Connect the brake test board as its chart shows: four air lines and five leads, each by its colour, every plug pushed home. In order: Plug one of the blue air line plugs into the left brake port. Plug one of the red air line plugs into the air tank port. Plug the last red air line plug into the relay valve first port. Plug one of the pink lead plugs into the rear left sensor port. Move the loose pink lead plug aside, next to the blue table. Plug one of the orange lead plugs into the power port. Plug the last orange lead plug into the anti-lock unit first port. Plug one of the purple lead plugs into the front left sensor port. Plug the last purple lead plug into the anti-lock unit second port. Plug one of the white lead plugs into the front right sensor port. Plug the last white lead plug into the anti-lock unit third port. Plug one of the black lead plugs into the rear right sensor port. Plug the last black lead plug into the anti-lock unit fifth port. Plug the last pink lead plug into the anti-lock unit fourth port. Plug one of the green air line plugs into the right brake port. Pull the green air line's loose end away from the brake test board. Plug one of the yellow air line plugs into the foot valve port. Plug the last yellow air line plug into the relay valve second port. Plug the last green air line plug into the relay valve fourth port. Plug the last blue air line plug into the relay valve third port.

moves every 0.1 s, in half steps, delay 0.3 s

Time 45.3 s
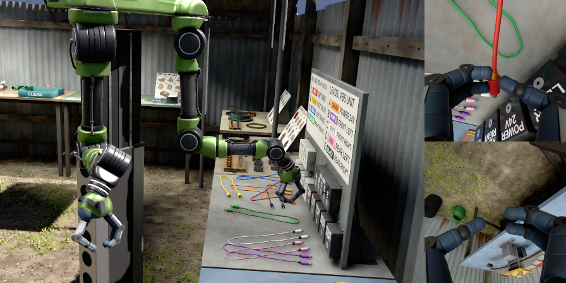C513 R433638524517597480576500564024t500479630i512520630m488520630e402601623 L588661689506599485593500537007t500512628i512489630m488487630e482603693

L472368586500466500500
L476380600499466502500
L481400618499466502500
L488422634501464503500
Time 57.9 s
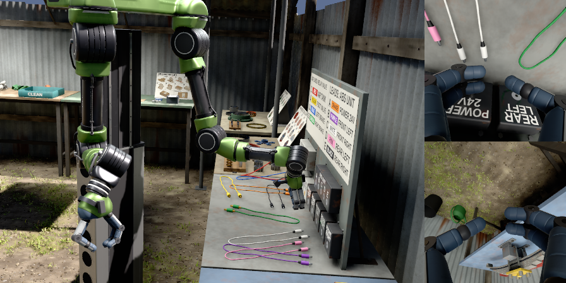C513 R433638524517597480576500564024t500479630i512520630m488520630e402601623 L590663668516599502490499599024t500521630i512480631m488480631e504599682

L491554424
L494544461
hold
L498508496
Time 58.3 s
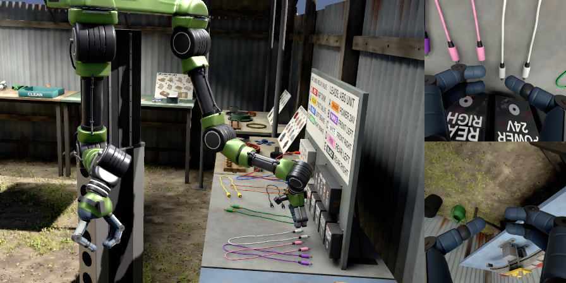C513 R433639523517597480576500564024t500479630i512520631m488520630e402601624 L588671644516599503485499599024t500521630i512480631m488480631e512594671

hold
hold
hold
L499512502500496500500
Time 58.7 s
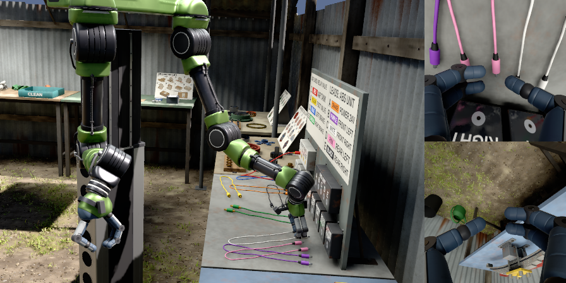C513 R433639523517597480576500565024t500479630i512520630m488520630e402601624 L587676639516599502485500599024t500521630i512480631m488480631e515592667

L498526503500492500500
L498536503500488500500
L498540503501490498500
L499538502
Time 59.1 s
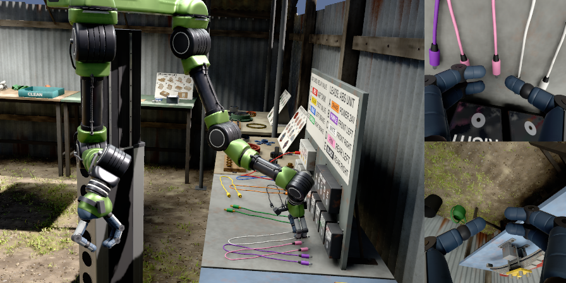C513 R433639523517597480576500564024t500479630i512520630m488520630e402601624 L587678639515599502484500599024t500521630i512480631m488480631e515592667

L497536501500496500500
L497522501
hold
L498502503
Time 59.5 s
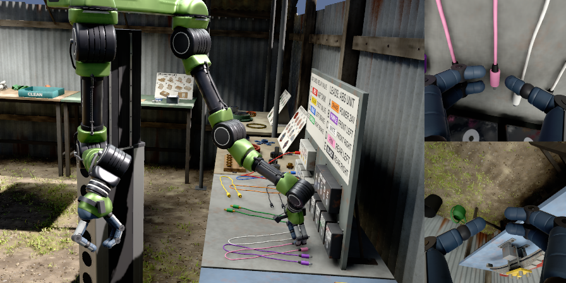C513 R433639523517597480576500564024t500479630i512520630m488520630e402601624 L587685639516599504479500598024t500521630i512480631m488480631e519589664

hold
hold
Lt500496500i500504500m500504500
Lt500495500i500505500m500505500
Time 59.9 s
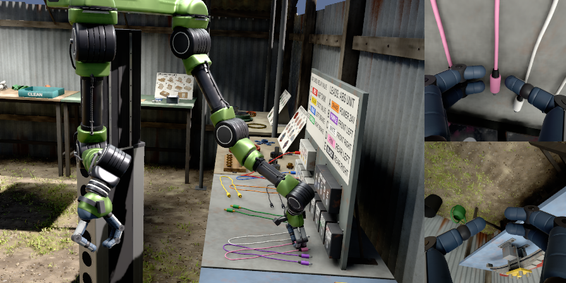C513 R432639523517597480576500565024t500479630i512520630m488520630e402601624 L587686639516599504478500597024t500521629i512480630m488480631e522587663

Lm500505500
Lt500495501i500504501m500505500
Lt500496501i500504501m500505500
Lt500496501i500504501m500505500
Lt500495500i500505500m500505500
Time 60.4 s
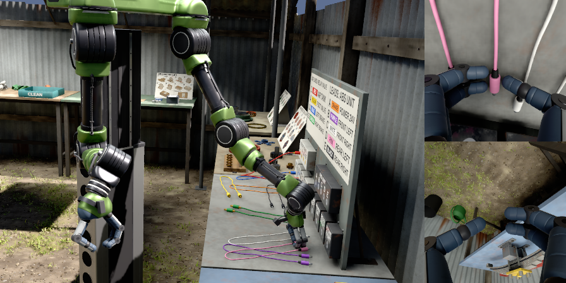C513 R433639523517597480576500565024t500479630i512520631m488520630e402601624 L587687639515599504478500597016t500517629i512484630m488484631e522587663

Lt500499499i500500499m500501499
Lt500492495i500505497m500506496
Lt500486489i500510493m500511492
L499498502498500496500t500482486i500514492m500515491
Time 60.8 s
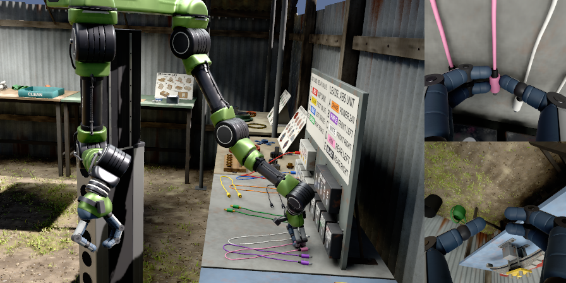C513 R432639523517597480576500564024t500479630i512520630m488520630e402601624 L587686639515599504478500597008t500513630i512487631m488488631e522587663

L497486501491500488500i500514492
L496472502483502475500t500484489
L490448501469498471500
L483422501454492476500
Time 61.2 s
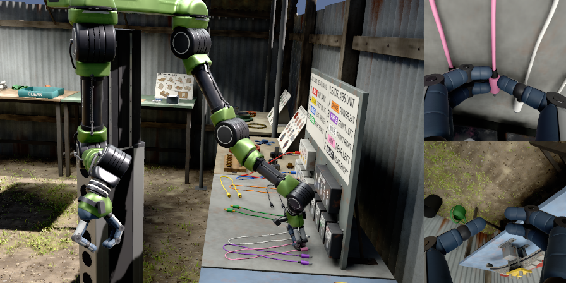C513 R433639523517597480576500564024t500479630i512520631m488520630e402601624 L587687639516599503478500597005t500510627i512488629m488488630e522588663

L476400497440486484500
L467382489425486496500
L456366480415490504500
L449356473411498511500
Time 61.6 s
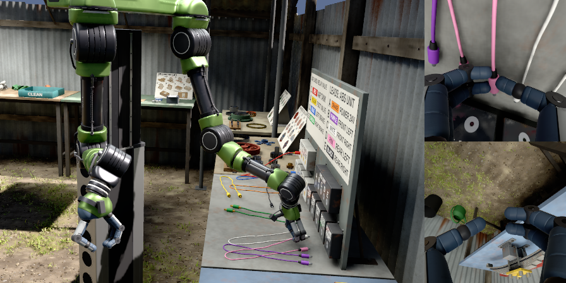C513 R433639523517597480576500564024t500479630i512520630m488520630e402601624 L586680638529595489477518596004t500509626i512488630m488488631e506597675

L445352471411504511500
L446352469415512508500
L448352470420516504500
L451350469425522500500
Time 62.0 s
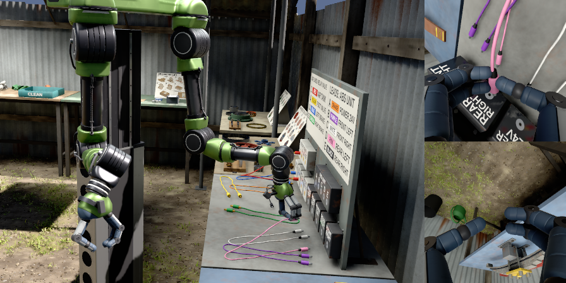C513 R433638524517597480576500564024t500479630i512520631m488520630e402601623 L580658635531581450471558576004t500509626i512488630m488488631e490602688

L451350469429526496500
L454350472435528488500
L458350474438530483500
L464346478443530474500
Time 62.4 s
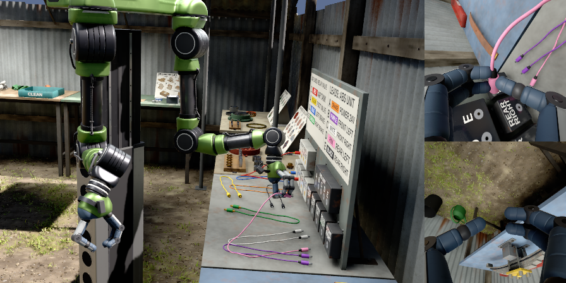C513 R433638524517597480576500564024t500479630i512520631m488520630e402601623 L571633629523550416473586544004t500509626i512488630m488488631e481603692

L469344481449532468500
L475342484453530462500
L480342487457528455500
L483340489462524448500
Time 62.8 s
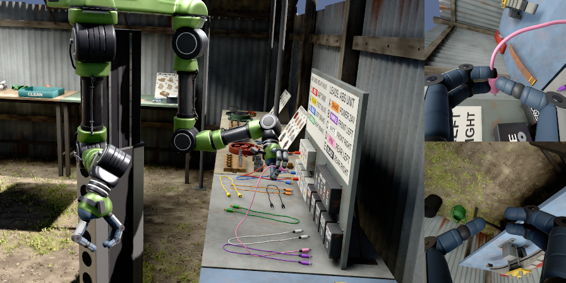C513 R433639523517597480576500564024t500479630i512520631m488520630e402601623 L563606623510515402486598514004t500509626i512488630m488488631e478603693

L485340493468522442500
L489338495472518435500
L492338497475516430500
L492338497478512425500
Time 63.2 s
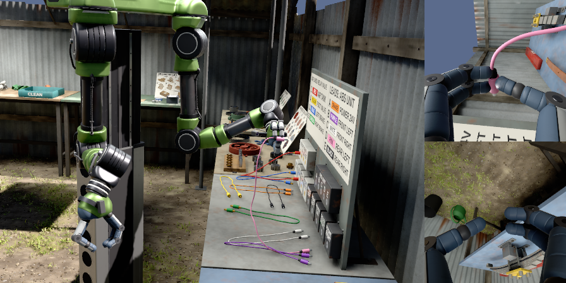C513 R433639523517597480576500564024t500479630i512520631m488520630e402601623 L559579621494489401511599489004t500509626i512488630m488488631e483603692

L494336499480508422500
L492336497481504420500
L492336497482500418500
L492338497484498419500
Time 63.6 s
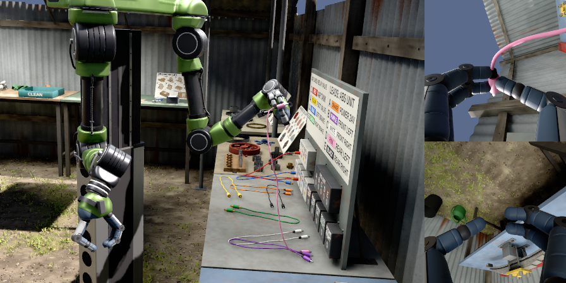C513 R433639523517597480576500565024t500479630i512520631m488520630e402601623 L558551620478480404546584472004t500509626i512488630m488488631e496601690

L492344497486496421500
L491366499486494432500
L491396499488496448500
L493436500491496469500
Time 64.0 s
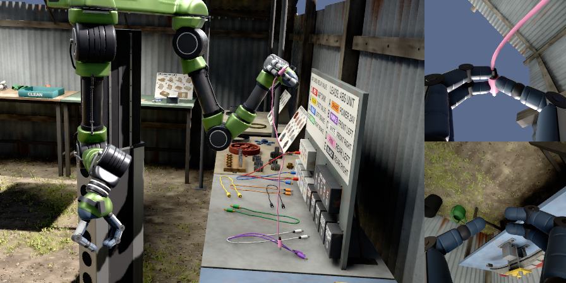C513 R433639524517597480576500564024t500479630i512520631m488520630e402601623 L557523619468485407579550464004t500509626i512488630m488488631e515596686

L494466501
hold
hold
hold
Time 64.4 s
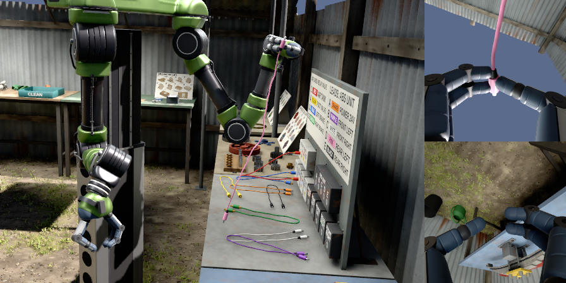C513 R433639523517597480576500565024t500479630i512520631m488520630e402601624 L556504619465490407592518464004t500509626i512488630m488488631e530588683

L497500501
hold
hold
L496500500
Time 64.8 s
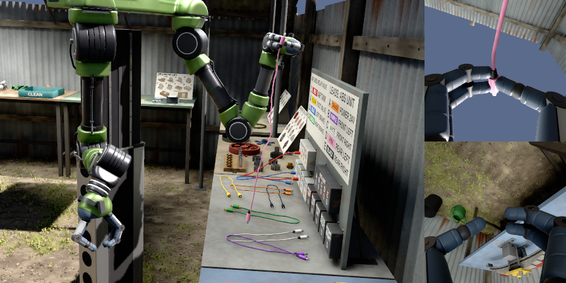C513 R433638524517597480576500564024t500479630i512520631m488520630e402601624 L556503619466490407592516465004t500509626i512488630m488488631e531587683

hold
hold
hold
hold
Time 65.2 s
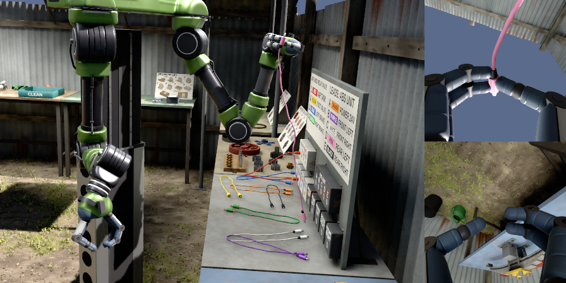C513 R433638524517597480576500564024t500479630i512520631m488520630e402601623 L556503619466489407592516464004t500509626i512488630m488488631e531587683

hold
hold
hold
hold
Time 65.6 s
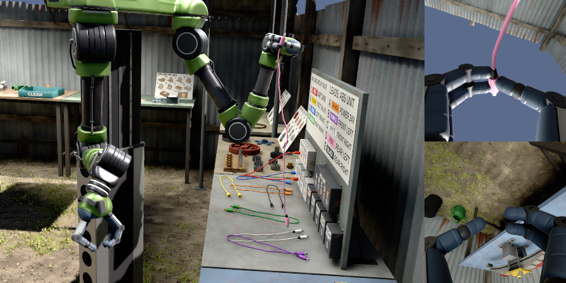C513 R433638524517597480576500564024t500479630i512520631m488520630e402601624 L555503619466489407592516464004t500509626i512488630m488488631e530587683

hold
hold
hold
hold
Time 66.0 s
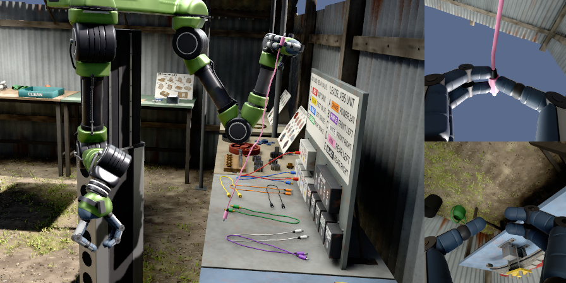C513 R433638524517597480576500564024t500479630i512520630m488520630e402601624 L555503619466489407592516464004t500509626i512488630m488488631e530587683

hold
hold
hold
hold
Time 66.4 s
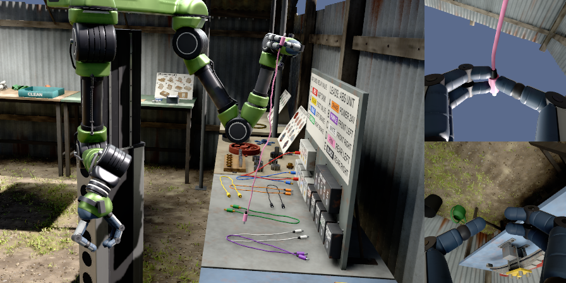C513 R433638524517597480576500564024t500479630i512520630m488520630e402601623 L555503619466489407592516464004t500509626i512488630m488488631e530587683

hold
hold
hold
hold
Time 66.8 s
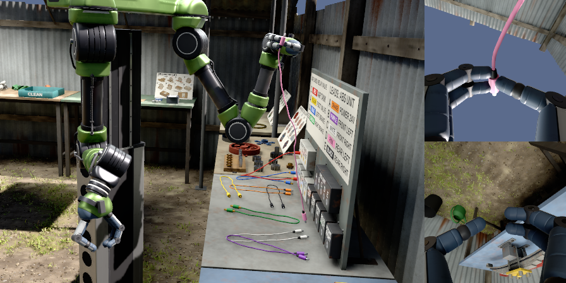C513 R433638524517597480576500564024t500479630i512520630m488520630e402601624 L555503619466489407592516464004t500509626i512488630m488488631e530587683

hold
hold
hold
hold
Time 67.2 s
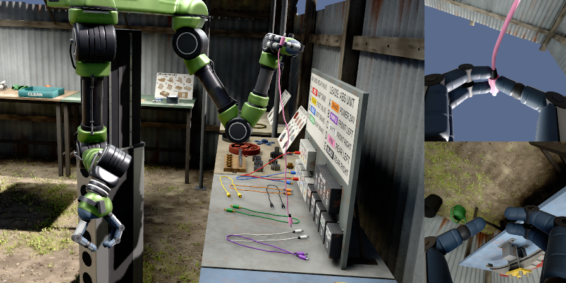C513 R433638524517597480576500564024t500479630i512520631m488520630e402601624 L555503619466489407592516464004t500509626i512488630m488488631e530587683

hold
hold
hold
hold
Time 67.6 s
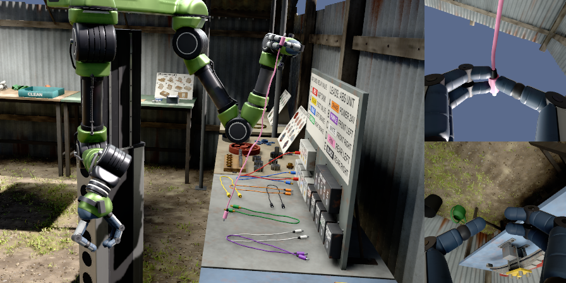C513 R433638524517597480576500564024t500479630i512520630m488520630e402601624 L555503619466489407592516464004t500509626i512488630m488488631e530587683

hold
hold
hold
hold
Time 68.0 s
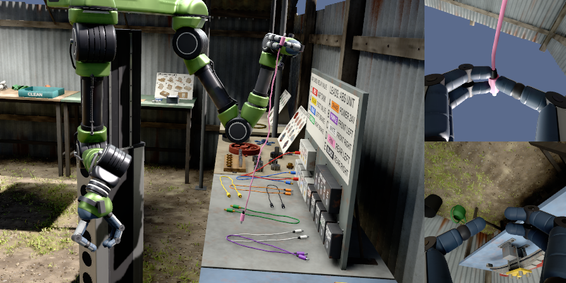C513 R433638524517597480576500564024t500479630i512520630m488520630e402601623 L555503619466489407592516464004t500509626i512488630m488488631e530587683

hold
hold
hold
hold
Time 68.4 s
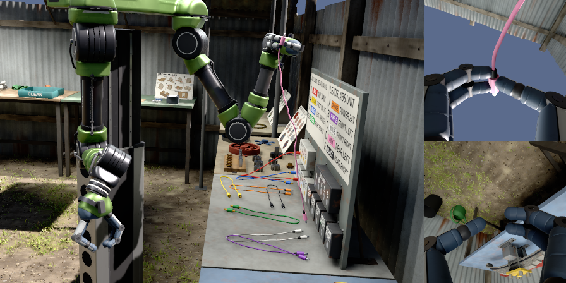C513 R433638524517597480576500564024t500479630i512520631m488520630e402601624 L555503619466489407592516464004t500509626i512488630m488488631e530587683

hold
hold
hold
hold
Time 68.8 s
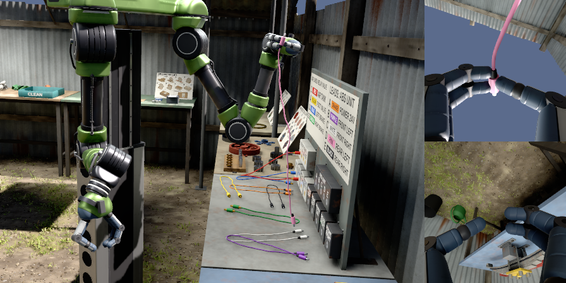C513 R433638524517597480576500564024t500479630i512520630m488520630e402601624 L555503619466489407592516464004t500509626i512488630m488488631e530587683

hold
hold
hold
hold
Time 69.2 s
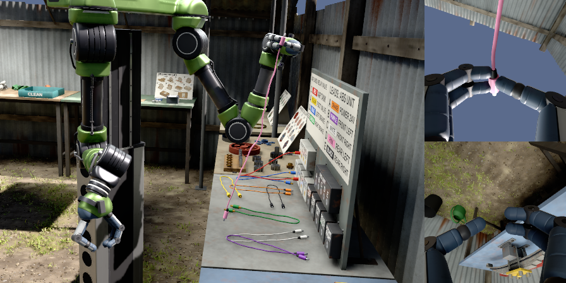C513 R433638524517597480576500564024t500479630i512520630m488520630e402601624 L555503619466489407592516464004t500509626i512488630m488488631e530587683

hold
hold
hold
hold
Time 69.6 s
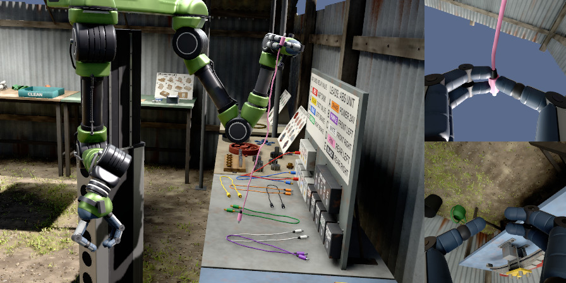C513 R433638524517597480576500564024t500479630i512520630m488520630e402601623 L555503619466489407592516464004t500509626i512488630m488488631e530587683

hold
hold
hold
hold
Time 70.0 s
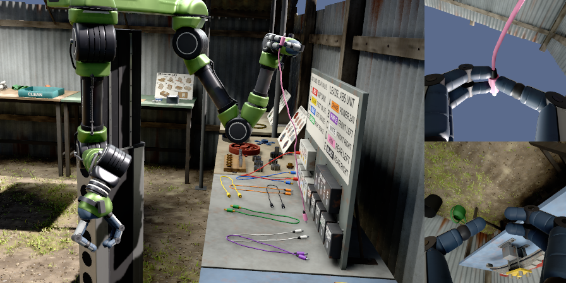C513 R433638524517597480576500564024t500479630i512520630m488520630e402601623 L555503619466489407592516464004t500509626i512488630m488488631e530587683

hold
hold
hold
hold
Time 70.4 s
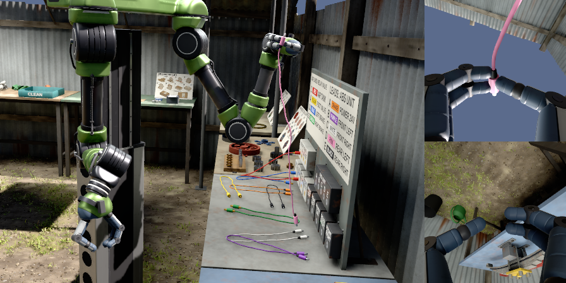C513 R433638524517597480576500564024t500479630i512520631m488520630e402601624 L555503619466489407592516464004t500509626i512488630m488488631e530587683

hold
hold
hold
hold
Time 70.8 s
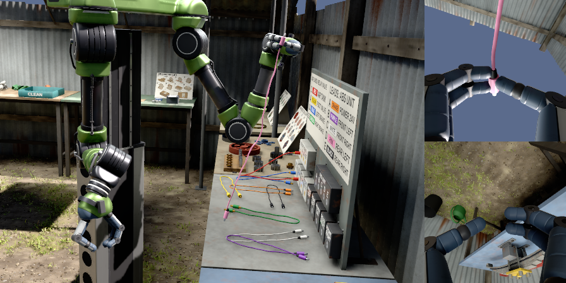C513 R433638524517597480576500564024t500479630i512520630m488520630e402601624 L555503619466489407592516464004t500509626i512488630m488488631e530587683

hold
hold
hold
hold
